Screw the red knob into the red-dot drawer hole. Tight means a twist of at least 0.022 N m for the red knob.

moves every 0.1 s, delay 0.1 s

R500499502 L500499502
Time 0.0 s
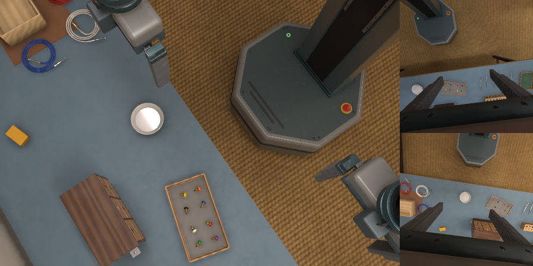C578 R475656319500600500556500417128e459594402 L562666251500600500556500417128e634553244

L500501500498502501500e500505496
L499504497496505503500e505513491
L497508492493510506500e510517489
L495511487490514509500e512517490
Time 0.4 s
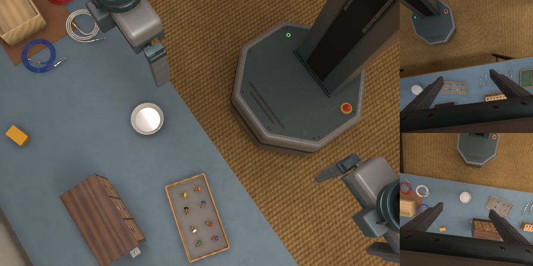C578 R475656319500600500556500417128e459594402 L561667249497600497551499414128e636556242

L493514483487518512500
L493515482486521515500
L492514483486523517500
L492512485487524519500
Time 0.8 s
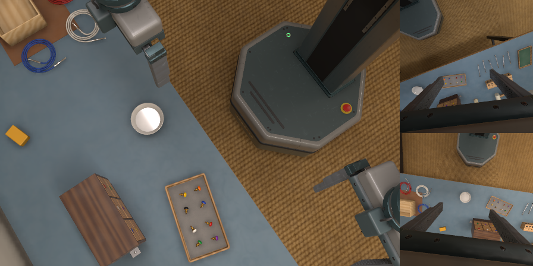C578 R475656319500600500556500417128e459594402 L558673242475596484527491404128e645563239

L493510487487524521500
L493508488487525523500
L493505490487523524500e567574496
L492502493487521523500e557563503
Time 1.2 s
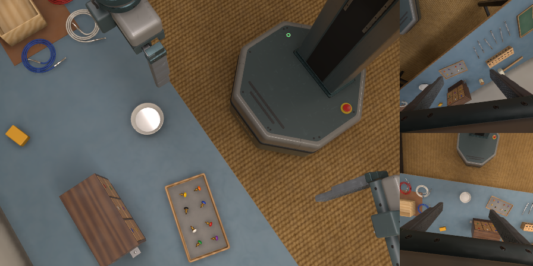C578 R476656318500600500556500417128e459594402 L556676237446582482503481402128e666584235

L492500497488518522500e544547508
L493499499488515520500e533535509
L494499500489513518500e526528508
L495499501489510516500
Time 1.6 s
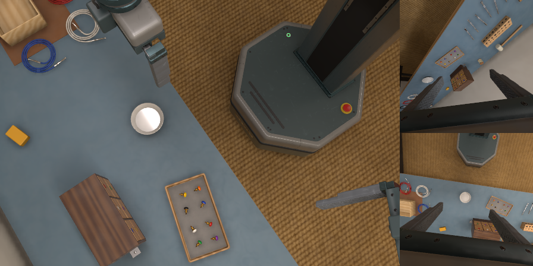C578 R475656319500600500556500417128e459594402 L553676236425565484491467406128e680597238

R501500501 L496500501490509514500
L497500501490507512500
L497500502490507511500
L496499502490506510500
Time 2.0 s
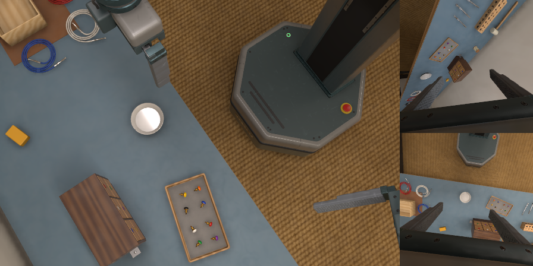C578 R475656319500600500556500417128e459594402 L552676236416552485489456411128e685605240

L495499503490506510500
L495499503489505509500
L495500503488505509500
L494501503487505508500
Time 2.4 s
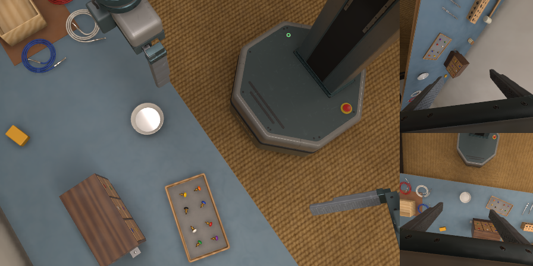C578 R475656319500600500556500417128e459594402 L550677237410541485489444418128e686611240

L493502503485506508500
L491504504481506508500
L487506505477508507500
L482510507470511505500
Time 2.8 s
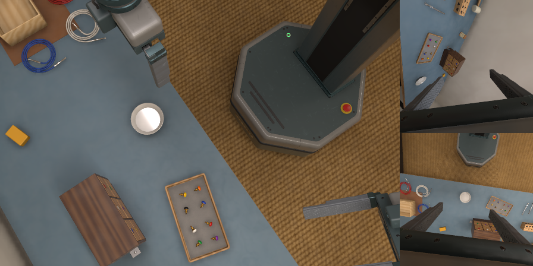C578 R475656319500600500556500417128e459594402 L547678237406529484489428432128e684617238

L478515507464514503500
L474521509460516500500
L473525509458518497500
L472527509459520494500
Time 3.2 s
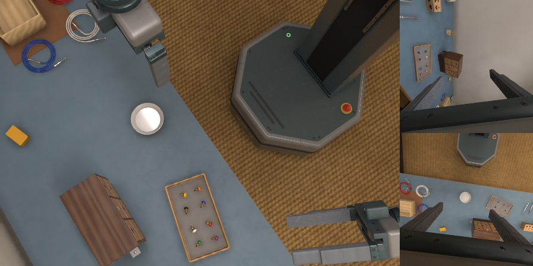C578 R475656319500600500556500417128e459594402 L538685240403521491482406473128e678629235

L473527508460521492500
L475527508463521491500
L477525508466520491500
L481522506472518491500
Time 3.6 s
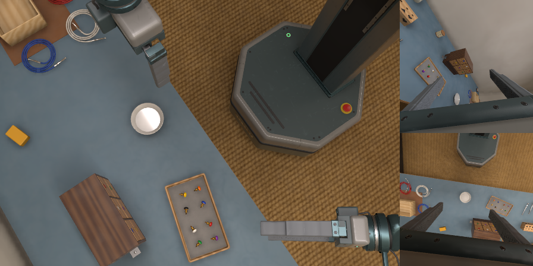C578 R475656319500600500556500417128e459594402 L529695242404529504473407523128e670637233

L485518505477516492500
L487516505480514493500
L487516504480514493500
L486517504480515493500
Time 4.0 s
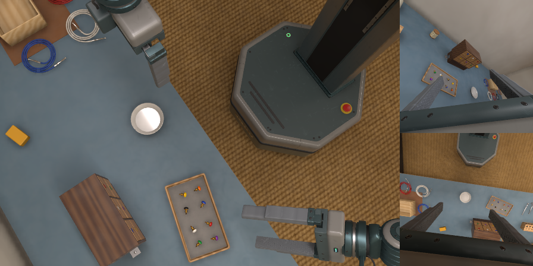C578 R475656319500600500556500417128e459594402 L524701244409539512472419551128e661636229

L486518503479516493500
L485521504478519492500
L484523504475521490500
L482526503472524489500
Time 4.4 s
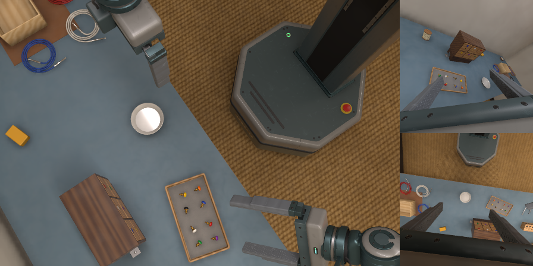C578 R475656319500600500556500417128e459594402 L518710245417552520482440578128e648630225

L480529502469528487500
L479532501467531486500
Re501501498 L479533501467533485500e428483498
L480531500469532485500e438499502
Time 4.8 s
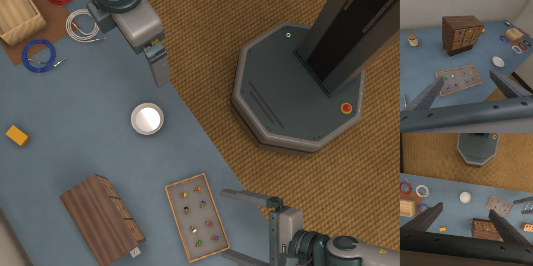C578 R475656319500600500556500417128e459594402 L510721245435572524509476597128e625620222

L483528500473529486500e448508504
L486523500478524488500
L489517500483519491500
L493510501489512494500
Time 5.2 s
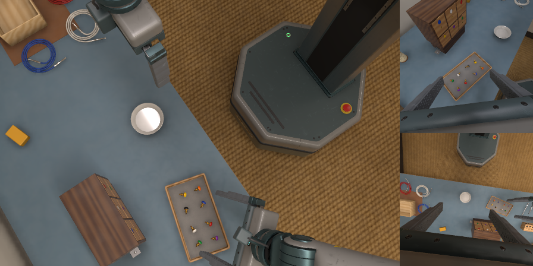C578 R475656319500600500556500417128e460594402 L505729245451585520535498594128e609622224

L496505501494506497500
hold
hold
hold
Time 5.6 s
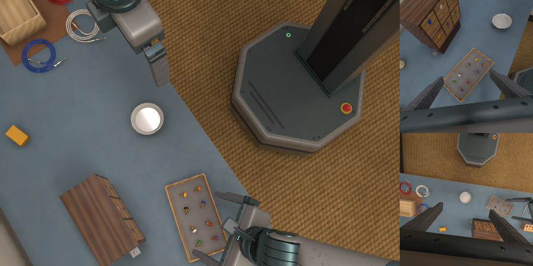C578 R475656319500600500556500417128e459594402 L505730245454586519538500593128e605622224

hold
hold
L501498503
L501497503
